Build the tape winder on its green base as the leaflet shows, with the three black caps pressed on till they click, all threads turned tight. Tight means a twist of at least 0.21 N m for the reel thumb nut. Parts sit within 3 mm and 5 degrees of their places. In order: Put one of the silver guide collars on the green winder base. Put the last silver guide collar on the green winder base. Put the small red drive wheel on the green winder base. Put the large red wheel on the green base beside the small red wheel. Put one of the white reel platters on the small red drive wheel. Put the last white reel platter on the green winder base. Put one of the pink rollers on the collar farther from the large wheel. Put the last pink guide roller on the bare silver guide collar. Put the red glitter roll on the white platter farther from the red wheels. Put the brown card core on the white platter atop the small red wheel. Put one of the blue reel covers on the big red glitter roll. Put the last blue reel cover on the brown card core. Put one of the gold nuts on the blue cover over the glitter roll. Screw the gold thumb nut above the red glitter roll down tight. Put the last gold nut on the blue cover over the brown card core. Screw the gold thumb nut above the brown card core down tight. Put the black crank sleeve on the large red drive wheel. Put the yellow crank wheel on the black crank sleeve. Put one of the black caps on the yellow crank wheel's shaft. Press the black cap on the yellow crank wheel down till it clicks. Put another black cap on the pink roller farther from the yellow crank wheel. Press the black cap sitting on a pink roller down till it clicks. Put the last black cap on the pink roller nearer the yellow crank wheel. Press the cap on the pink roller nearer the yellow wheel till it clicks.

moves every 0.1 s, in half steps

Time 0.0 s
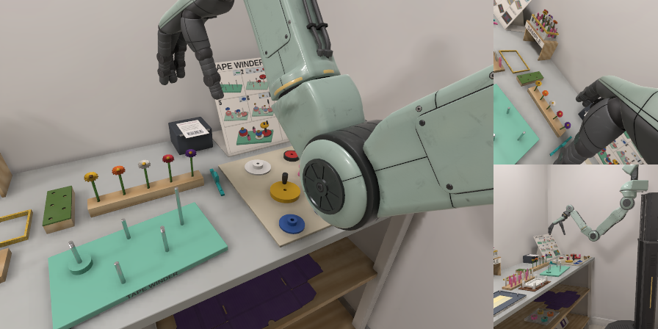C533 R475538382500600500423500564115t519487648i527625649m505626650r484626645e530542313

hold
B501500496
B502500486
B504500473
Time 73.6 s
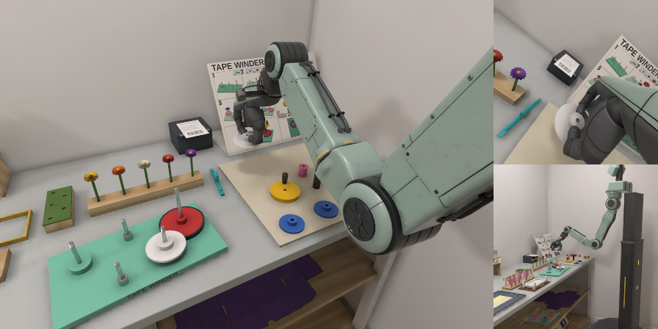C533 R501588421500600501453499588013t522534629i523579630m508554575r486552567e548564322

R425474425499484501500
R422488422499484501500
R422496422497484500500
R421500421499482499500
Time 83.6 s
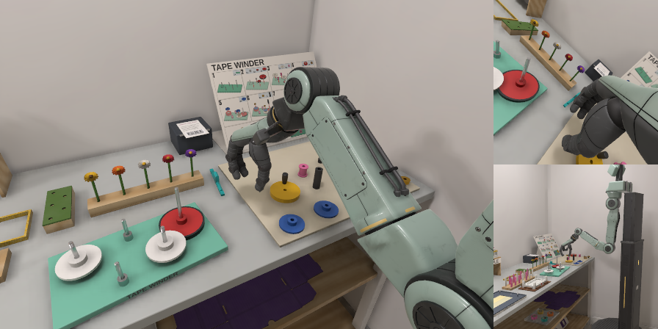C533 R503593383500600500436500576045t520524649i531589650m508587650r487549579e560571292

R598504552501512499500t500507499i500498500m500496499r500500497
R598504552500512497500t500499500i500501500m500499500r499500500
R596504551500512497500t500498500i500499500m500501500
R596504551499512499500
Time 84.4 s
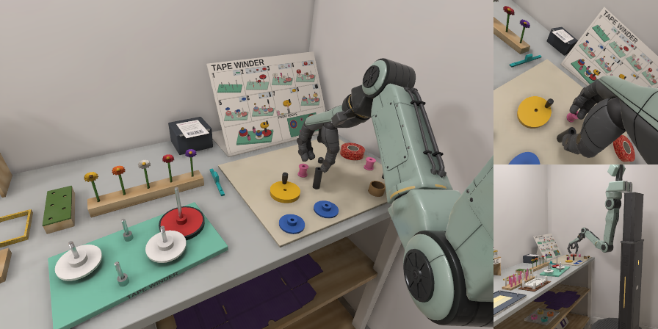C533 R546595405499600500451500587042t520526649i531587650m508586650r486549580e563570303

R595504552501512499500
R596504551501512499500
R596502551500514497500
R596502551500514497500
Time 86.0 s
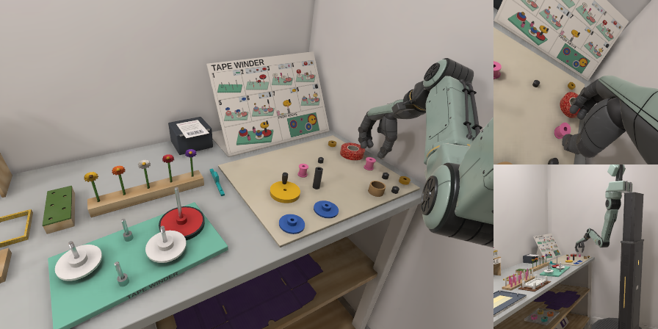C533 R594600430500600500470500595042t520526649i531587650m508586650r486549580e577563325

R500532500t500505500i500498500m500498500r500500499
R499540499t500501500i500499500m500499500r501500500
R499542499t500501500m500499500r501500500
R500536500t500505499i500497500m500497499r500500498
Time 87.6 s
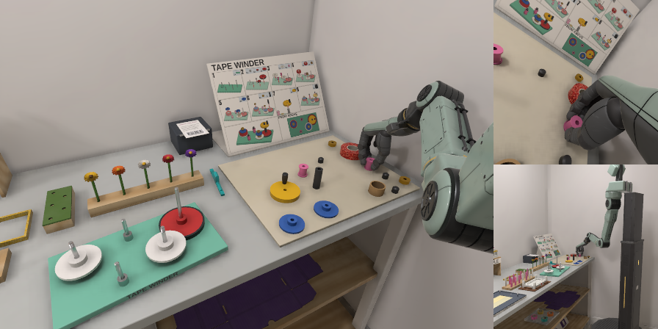C533 R594612430500600500470500595014t520537649i531570651m508571650r487549579e576564323

Rt501511497i499496498m500496498r500500496
Rt501514496i499494498m499494497
Rr500500496
Ri499493498m500493497r500500497
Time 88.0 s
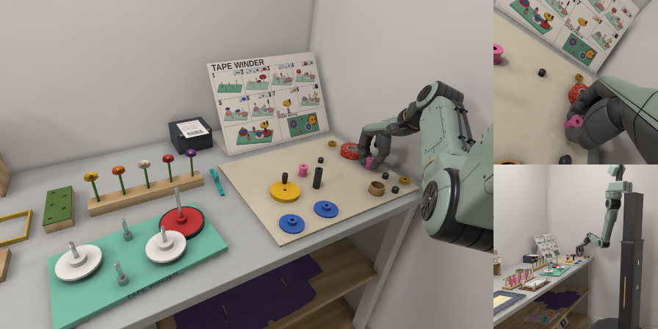C533 R594612430500600500470500595011t520540648i531570650m508571650r487549575e576564323

Rr500500497
Rr500501497
hold
R500494500r500501497
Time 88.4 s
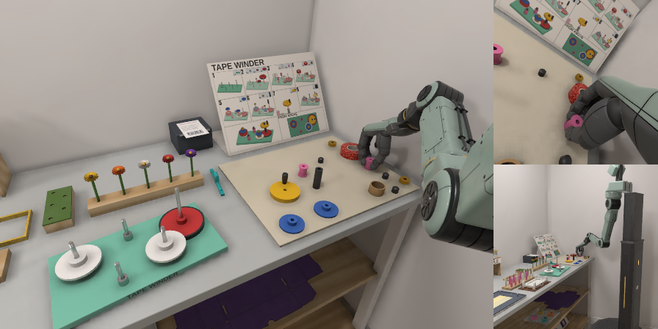C533 R594612430500600500470500595011t520540648i531569650m509571650r487550571e576564323

R500474500
R497448497r500501497
R488422492
R474410483499496499500
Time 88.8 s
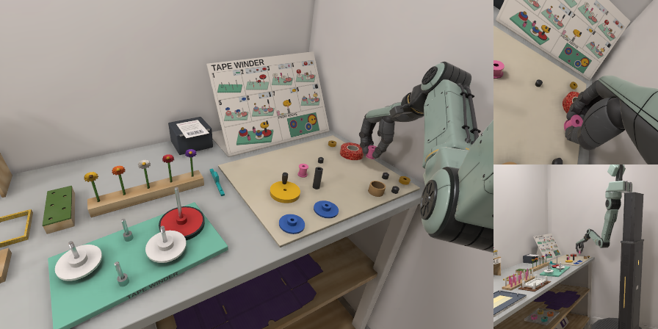C533 R592599429500600501470499595011t520540648i531569650m509571650r487551568e576564323

R454418469499492499500
R433436455499490501500
R419460446499488501500
R411482443499486501500
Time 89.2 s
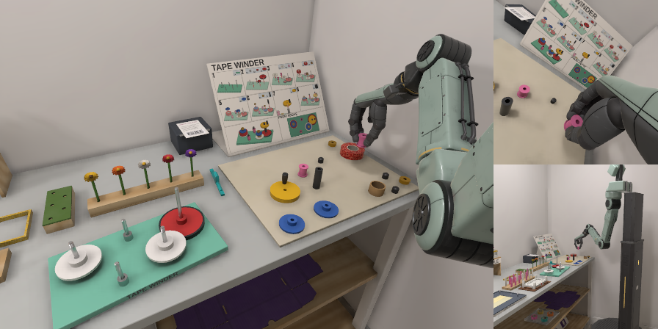C533 R580587421501600501463499593011t520540648i531569650m509571650r487551568e572566319

R408496440499486501500
R407500438499486501500
R407502438499486501500
R408502440499486501500
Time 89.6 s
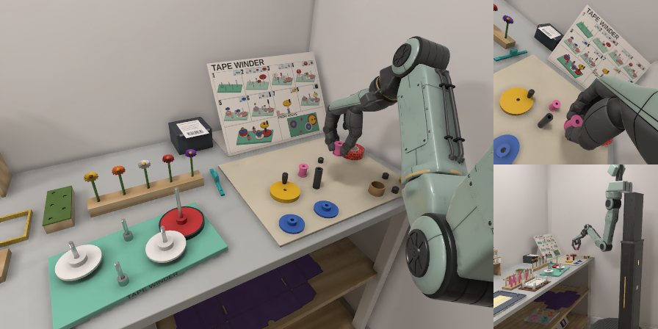C533 R558586406501600501453499588011t520540648i531569650m509571650r487551568e565569307

R407502438499486501500
R408502440499486501500
R408502440499486501500
R408502440499488501500
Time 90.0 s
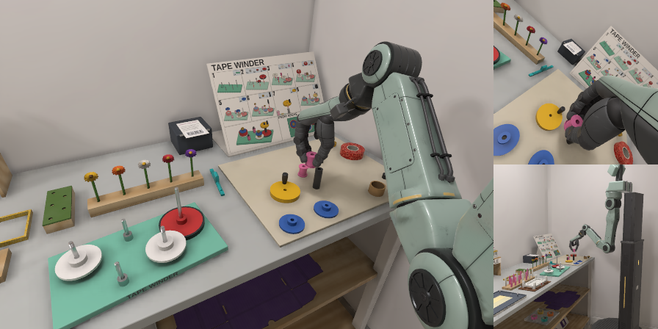C533 R538586393501600501445500583011t520540648i531569650m509571650r487551568e562571296

R408502440499486501500
R411500440499486501500
R410500441499486501500
R410500441499486501500
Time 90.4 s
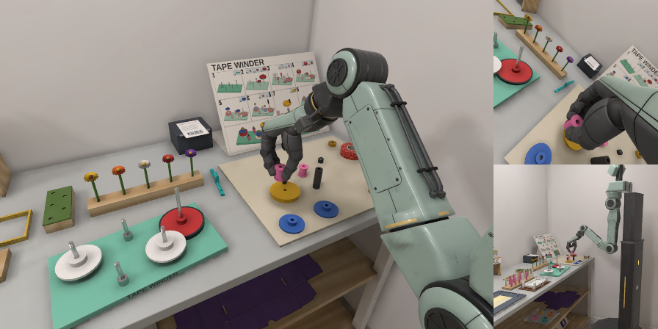C533 R520586381501600500437500578011t520540648i531569650m509571650r487551568e562571288

R408500440500486503500
R408500440500486503500
R411502440499486501500
R410502441499488501500
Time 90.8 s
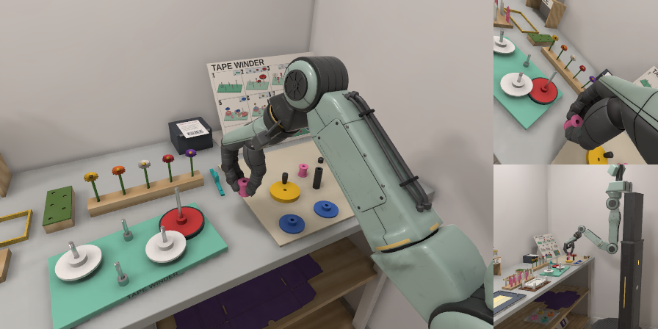C533 R498587366501600501429501570011t520540648i531569650m509571650r487551568e563571286

R410500441500488503500
R408500443500486503500
R410500441499486501500
R408500440499486501500
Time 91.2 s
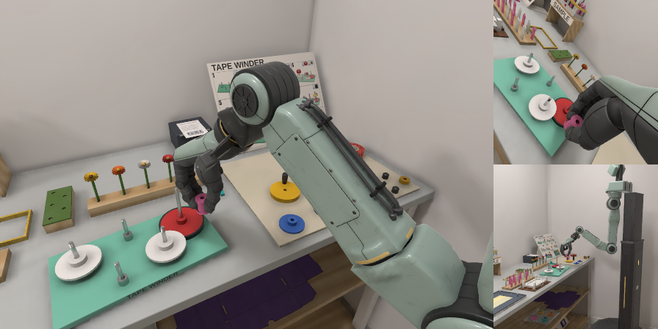C533 R478586353501600501422500563011t520540648i531569650m509571650r487551568e561571288

R408500440499486501500
R410500441499486501500
R410500441499486501500
R411502443499486501500
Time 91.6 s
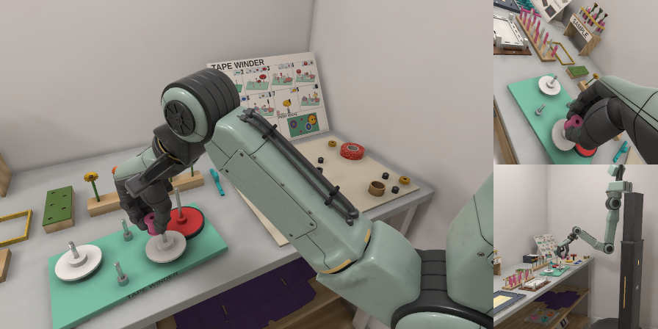C533 R458587340501600501416501555011t520540648i531569650m509571650r487551568e553571292

R417510446499488501500
R426518454500490503500
R453528472500494503500
R482536489
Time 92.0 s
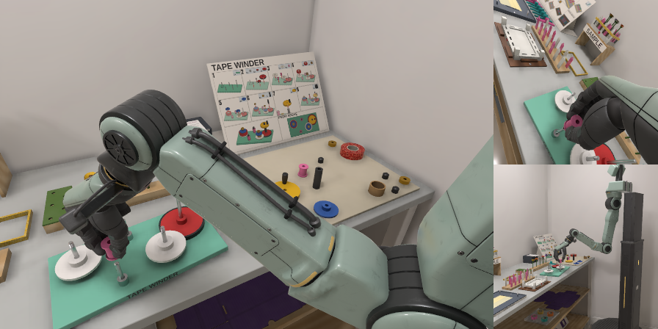C533 R445592331501600501413501550011t520540648i531569650m509571650r487551568e546570293

R499524499
R501508501
R501500501499498501500t499512496r500501499
R500500500
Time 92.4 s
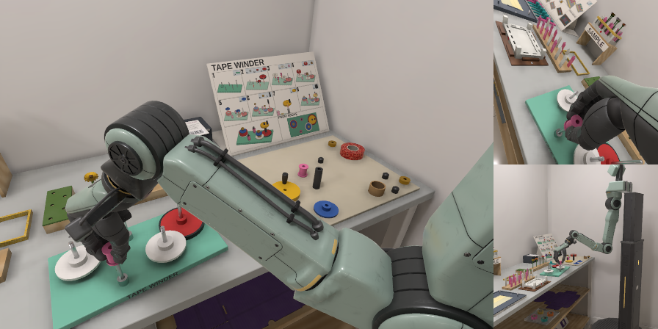C533 R445594331500600500413500549011t520540648i531569650m509571650r487551567e547570293

hold
hold
R500504500
R500508500
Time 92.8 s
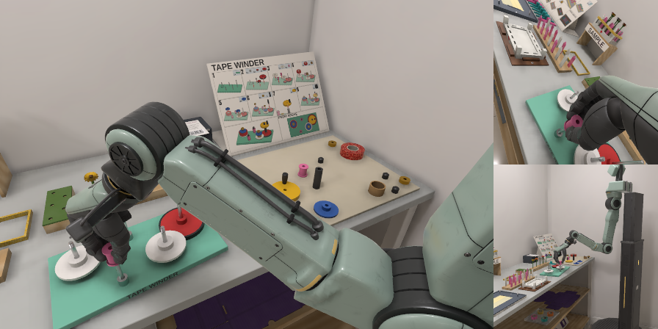C533 R445594331500600500413500549011t519540648i531569650m509571650r487552567e547570293

R500508500
R501508501
R501508501
R500510500
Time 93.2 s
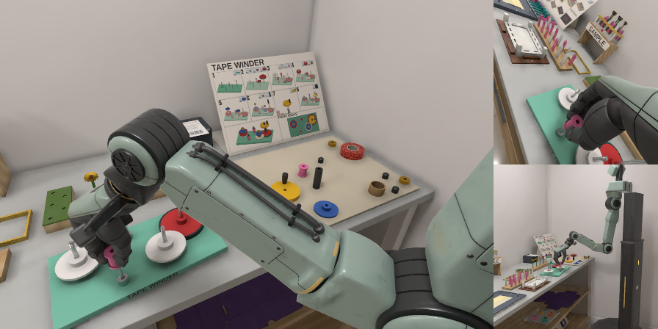C533 R445596331500600500413500549011t519540648i531569650m509571650r487552567e548570292

R500510500
R500510500
hold
R500500500
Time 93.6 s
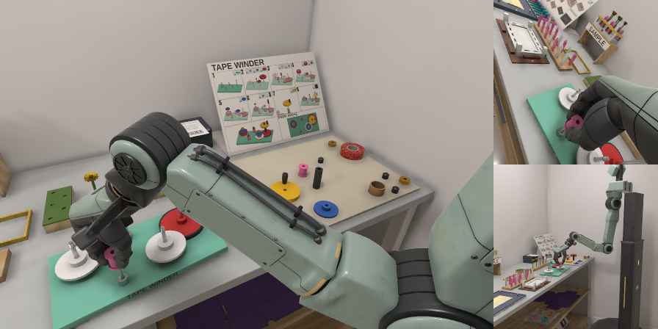C533 R445597331500600500413500549011t519539648i531569650m509571649r487552567e548570292

hold
hold
hold
hold
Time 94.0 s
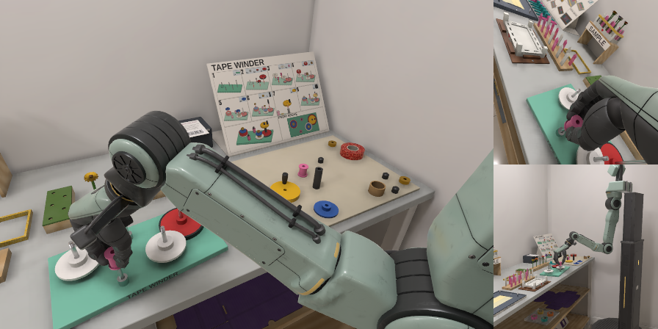C533 R445597331500600500413500549011t519539648i531569650m509571649r487552567e548570292

hold
R497504500
R496504498t501513497i499495499m499494498
hold
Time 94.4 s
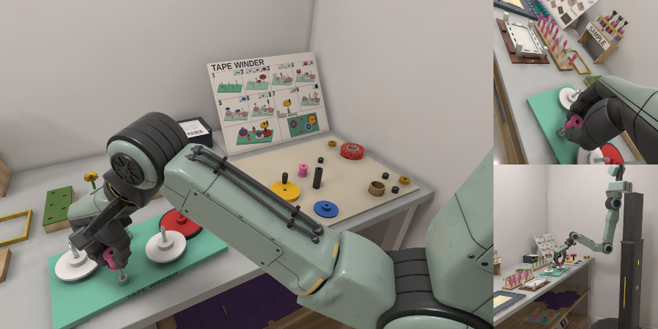C533 R444597331500600500413500549011t519540648i531569650m508571650r487552567e548570292

R503502497
hold
R506500500
R504500502
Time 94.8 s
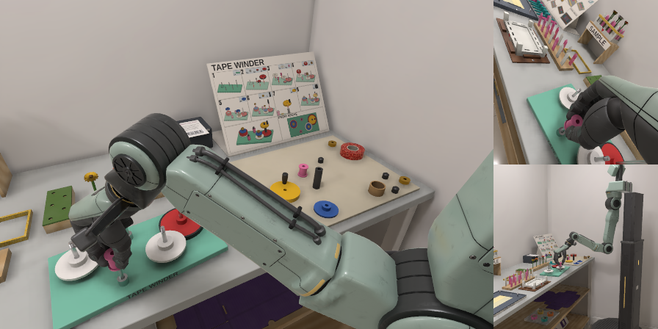C533 R445597331500600500413500549011t520541648i531570651m508572650r487552567e549570292

R503500503
R501500504
R500500506
R497500503
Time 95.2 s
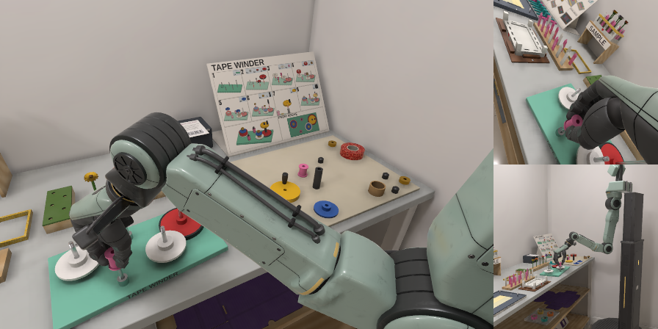C533 R445597332500600500413500549011t520541649i531570651m508572650r487552567e548570292

R497500500t500507498i498495498m500494498
R499500499
R501502499
Rm500495498
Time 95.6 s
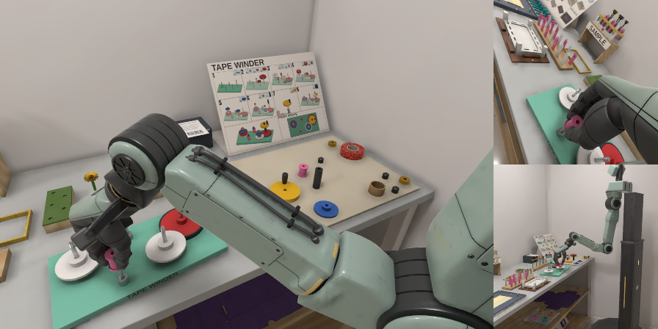C533 R445598332500600500413500549012t520539649i530569650m508571650r487552567e548570292

R501502499
hold
hold
R501518499
